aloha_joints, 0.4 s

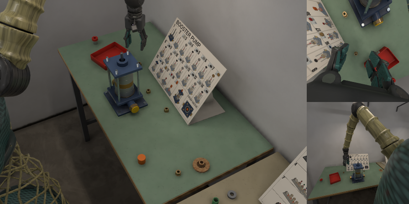R joints 138 12 -20 106 8 -32 -24, 672 -478 180, -2 0 -100, 10 100 0, 60. Torso joints 705. Base. Camera -584 -813 1112, 69 14 -71, 20 -98 0
[2.408, 0.214, -0.345, 1.853, 0.139, -0.559, -0.419, 0.53, 0.705, 0.000, 0.000, 0.000]

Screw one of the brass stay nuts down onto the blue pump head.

[2.207, 0.203, -0.322, 1.697, 0.279, -0.528, -0.202, 0.53, 0.705, 0.000, 0.000, 0.000]
